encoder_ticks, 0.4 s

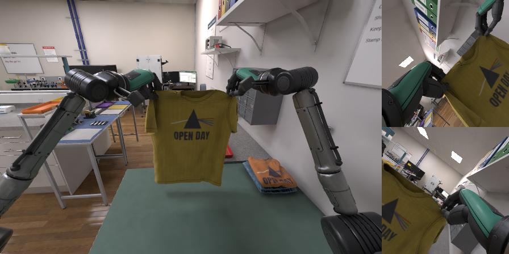R joints 55 25 -10 103 32 -68 8, 627 -199 1359, 68 17 -72, 69 18 70, 0, tips 16 48 121, 22 59 125, 4 56 124, -12 54 122, -27 56 109. L joints 63 26 -31 100 41 -55 5, 623 61 1356, 68 -26 -68, -52 48 -71, 0, tips 16 -47 121, 21 -58 125, 4 -55 124, -12 -52 121, -28 -54 110. Torso joints 372. Base. Head -5 22. Camera 103 -8 1466, 91 -8 -40, -9 -100 0
2670,2328,1930,3221,2410,1276,2141,0,16,48,121,22,59,125,4,56,124,-12,54,122,-27,56,109,2769,2345,1700,3182,2516,1419,2102,0,16,-47,121,21,-58,125,4,-55,124,-12,-52,121,-28,-54,110,372,0,0,2048,1990,2299

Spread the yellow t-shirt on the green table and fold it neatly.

2745,2290,1898,3047,2410,1365,2084,0,18,64,112,20,44,119,5,53,122,-12,54,122,-27,56,109,2836,2300,1676,2981,2634,1518,1924,0,18,-64,112,20,-43,119,4,-50,121,-12,-53,121,-28,-54,110,372,0,0,2048,1989,2299
